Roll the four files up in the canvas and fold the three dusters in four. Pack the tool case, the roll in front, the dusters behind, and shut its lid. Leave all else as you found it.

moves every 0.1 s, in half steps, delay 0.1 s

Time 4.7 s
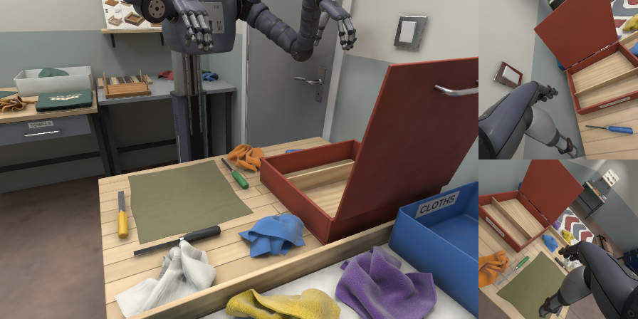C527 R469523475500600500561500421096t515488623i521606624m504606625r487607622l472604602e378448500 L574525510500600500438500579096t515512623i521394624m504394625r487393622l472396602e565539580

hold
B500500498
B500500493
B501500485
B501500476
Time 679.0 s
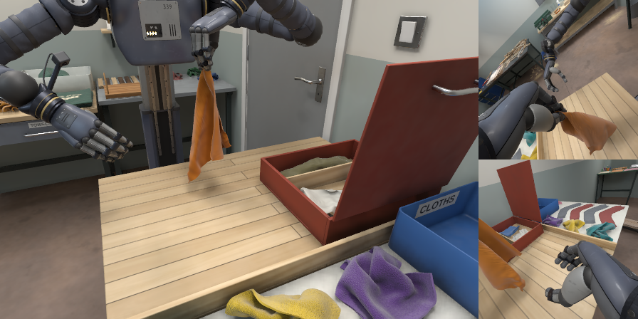C527 R430571408553568550568500427048t515515624i521579625m504578625r488579622l472581609e323534448 L478531441493600497591508541000t516453623i522446627m504455625r488453621l472451609e552515504

R503520499509498491500 L496500503501532498500
R503520499509496491500 L496500503501534498500
R503520499509496491500 L496498500500534500500
R504520500506498492500 L496498500500534500500
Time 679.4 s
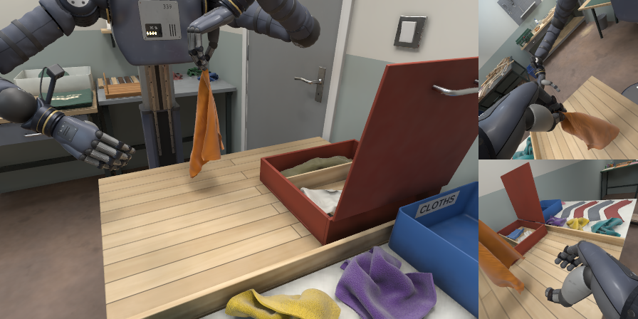C527 R431575408556561556570501429048t515515624i521579625m504578625r488579622l472581609e326539449 L477531441493600499598507517000t516453623i522446627m504454625r488453621l472451609e549516499

R505522498506498492500 L496500503501532498500
R505520498509498491500 L496500503501532498500
R504520500509498491500 L496500503500534500500
R506522501508496493500 L495498502500534500500
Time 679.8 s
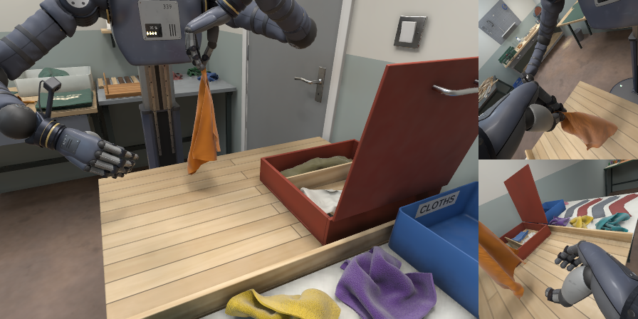C527 R432580408559553561571500430048t515515624i521579625m504578625r488579622l472581609e329545450 L476531442493600501599507489000t516453623i522446627m504454625r488453621l472451609e545516494

R506522501508496493500 L495498502499532497500
R504518500507498490500 L496500503499532497500
R503516499506498492500e512512499 L497500501500526500500
R503512499505498496500e509506496 L497500501500518500500
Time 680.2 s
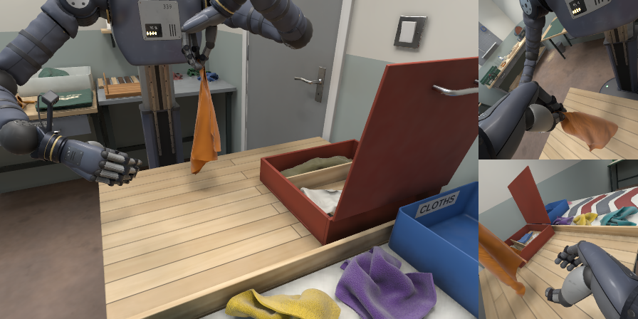C527 R433583408561547564573500431048t515515624i521579625m504578625r488579622l472581609e333549451 L475531442494600502595506470000t516453623i523446627m504454625r488453621l472451609e541515489

L499500502501510498500
hold
L502498501500502500500
hold
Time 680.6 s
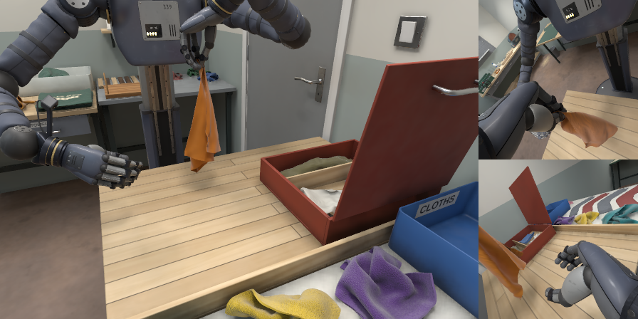C527 R433583408561546565573500432048t515515624i521579625m504578625r488579622l472581609e334549451 L475531442495600502594506466000t516453623i523446627m504454625r488453621l472451609e540515487

hold
hold
hold
L499500502
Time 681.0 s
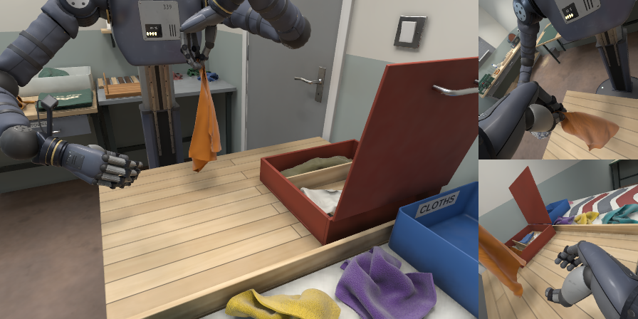C527 R433584408561546565573500432048t515515624i521579625m504578625r488579622l472581609e334549451 L475531442495600502594506466000t516453623i523446627m504454625r488453621l472451609e540515487

hold
hold
L500500500
hold
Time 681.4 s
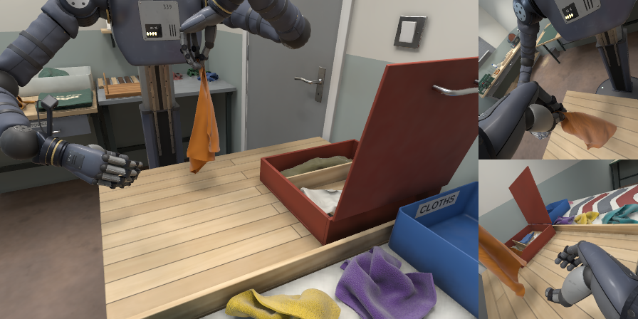C527 R433584408561546565573500432048t515515624i521579625m504578625r488579622l472581609e334549451 L475531442495600502594506466000t516453623i523446627m504454625r488453621l472451609e540515487

hold
hold
hold
hold
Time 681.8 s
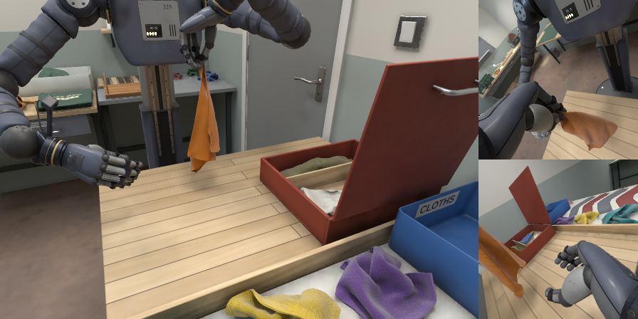C527 R433584408560546565573500432048t515515624i521579625m504578625r488579622l472581609e334549451 L475531442495600502594506466000t516453623i523446627m504454625r488453621l472451609e540515487

hold
hold
hold
hold
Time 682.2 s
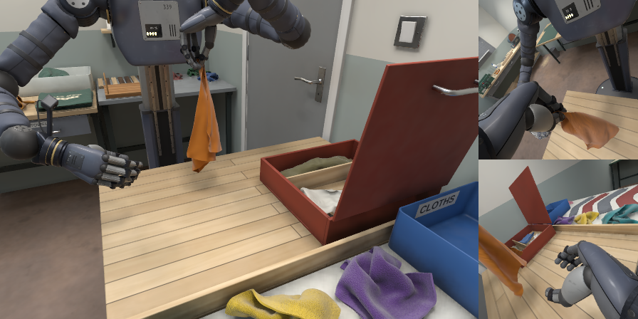C527 R433584408561546565573500432048t515515624i521579625m504578625r488579622l472581609e334549451 L475531442495600502594506466000t516453623i523446627m504454625r488453621l472451609e540515487

hold
hold
hold
hold
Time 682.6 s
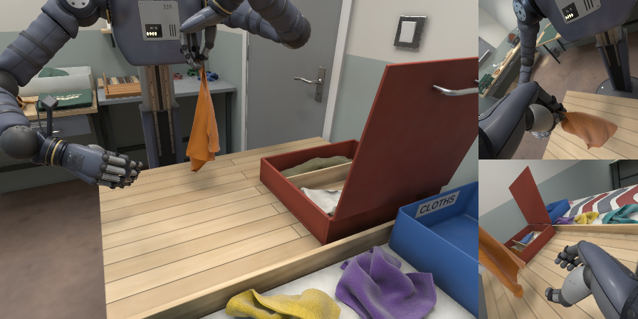C527 R433584408561546565573500432048t515515624i521579625m504578625r488579622l472581609e334549451 L475531442495600502594506466000t516453623i523446627m504454625r488453621l472451609e540515487

hold
hold
hold
hold
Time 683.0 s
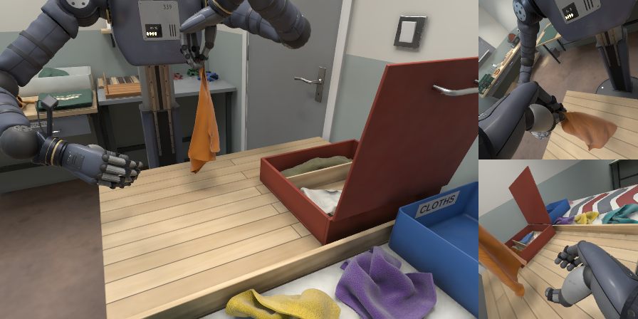C527 R433584408561546565573500432048t515515624i521579625m504578625r488579622l472581609e334549451 L475531442495600502594506466000t516453623i523446627m504454625r488453621l472451609e540515487

hold
R510500507501504498500
R522500514504508497500
R534498522505514496500
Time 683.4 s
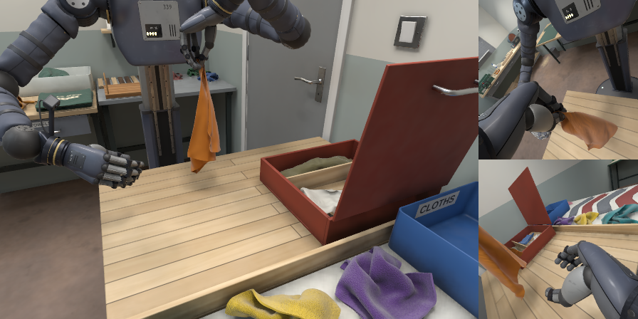C527 R436584409563544564571500430048t515515624i521579625m504578625r488579622l472581609e334550452 L475531442495600502594506466000t516453623i523446627m504454625r488453621l472451609e540515487

R542498527505516494500
R547498531506518492500
R549496531505518491500
R548496530504518493500
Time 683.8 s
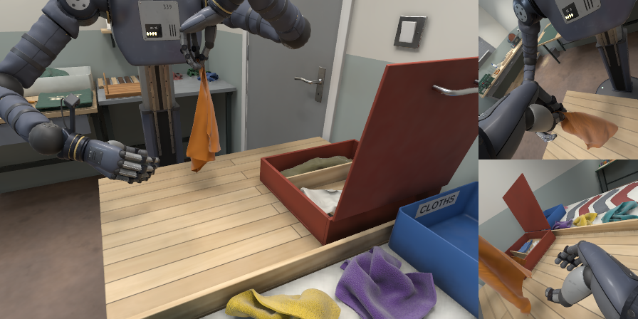C527 R446583415573538557562500421048t515515624i521579625m504578625r488579622l472581609e334553456 L475531442495600502594506466000t516453623i523446627m504454625r488453621l472451609e540515487

R547498531505520494500
R547500531506520492500
R548500530506518492500
R548504530
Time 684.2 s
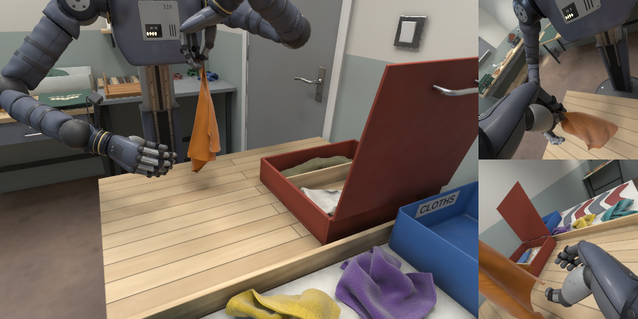C527 R456582421582532548550501413048t515515624i521579625m504578625r488579622l472581609e335556458 L475531442495600502594506466000t516453623i523446627m504454625r488453621l472451609e540515487

R549510528501504498500e522500480
R548514525e526500476
R546518524e527500474
R536516521e525502479
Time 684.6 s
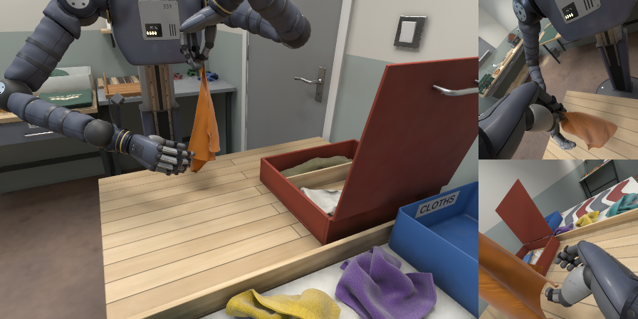C527 R468586428583531546548501413048t515515624i521579625m504578625r488579622l472581609e341556453 L475531442495600502594506466000t516453623i523446627m504454625r488453621l472451609e540515487

R526510516e518502487
R514504507
hold
hold
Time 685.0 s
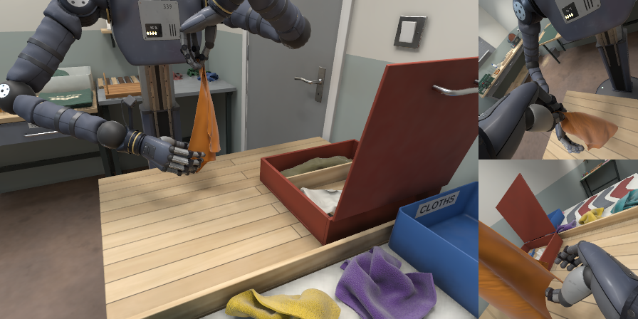C527 R470586429583531546548501413048t515515624i521579625m504578625r488579622l472581609e344557451 L475531442495600502594506466000t516453623i523446627m504454625r488453621l472451609e540515487

hold
hold
R498500504t500506500i500495500m500495500r500495500l500494500
R496500507e497508514
R496500507t500506500i500495500m500495500r500495500l500494500e497512519
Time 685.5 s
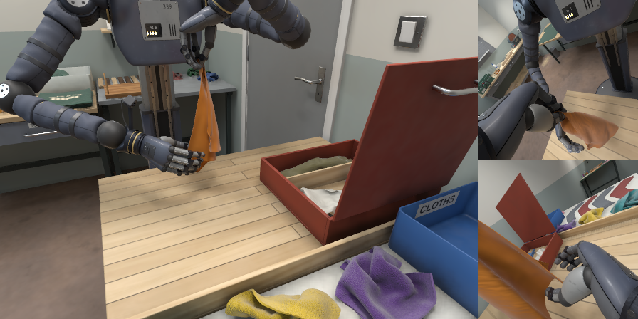C527 R470586430583531546548501413041t515519624i521575626m504575625r488575622l472576609e343557452 L475531442495600502594506466000t516453623i523446627m504454625r488453621l472451609e540515487

R496500507t500505500i500495500m500495500r500495500l500494500e498512517
Rt500504500i500495500m500495500r500495500l500494500
Rt500504500i500494500m500495500r500495500l501494500
Rt500504500i500494500m500495500r500495500l501495500
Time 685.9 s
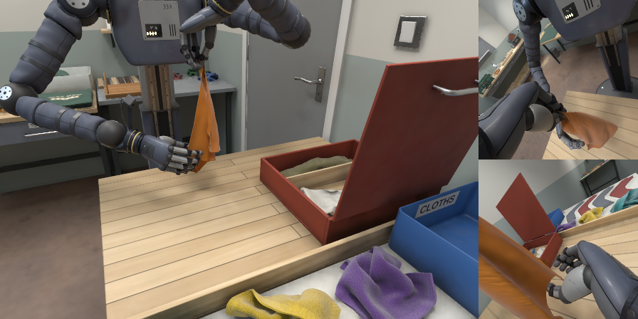C527 R469587431583531546548501413030t515524625i521569626m504569625r488570622l472569609e343559454 L475531442495600502594506466000t516453623i523446627m504454625r488453621l472451609e540515487

Rt500504500i500494500m500495500r500495500l500495500
Rt500505500i500494500m500495500r500495500l500495500
Rt500505500i500494500m500495500r500495500l500495500
Rt500505500i500494500m500495500r500495500l500495500
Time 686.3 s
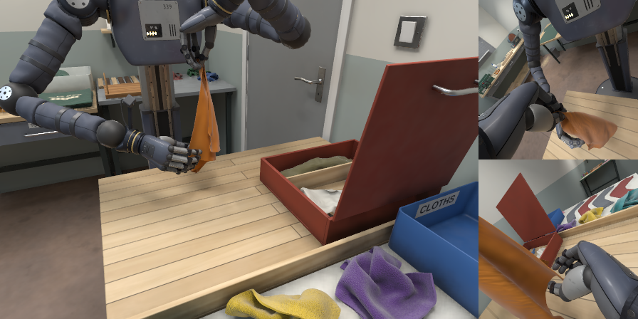C527 R469586431583531546548501413016t516530625i521561626m504562625r488563622l473562609e343559454 L475531442495600502594506466000t516453623i523446627m504454625r488453621l472451609e540515487

Rt499505500i500494500m500495500r500495500l500495500
Rt499505500i500494500m500495500r500495500l500495500
Rt500505500i500494500m500495500r500495500l500495500
Rt500505500i500494500m500494500r500495500l500495500
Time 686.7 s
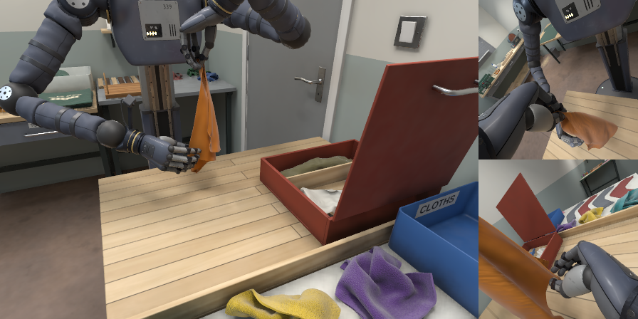C527 R469586431583531546548501413004t515536625i521554626m504556626r488557622l472556609e343559454 L475531442495600502594506466000t516453623i523446627m504454625r488453621l472451609e540515487

Rt500505500i500493499m500494500r500495500l500495500
Rt500505500i500493499m500494500r500495500l500495500
Rt500506500m500494500r500495500l500495500
Rt500508499m500494499r500495500
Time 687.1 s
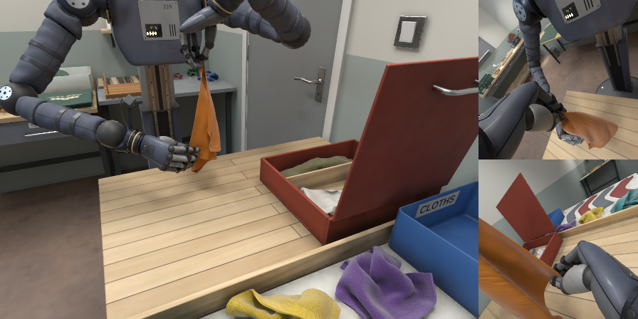C527 R469586431583531546548501413000t515538626i521550625m504550626r488551622l472550609e343559454 L475531442495600502594506466000t516453623i523446627m504454625r488453621l472451609e540515487

Rt500507499i500499500m500498499r500495500
Rt501518493i499491497m501495497
Rt503531486i498483493m501491495
Rt505539478i497477489m501488493
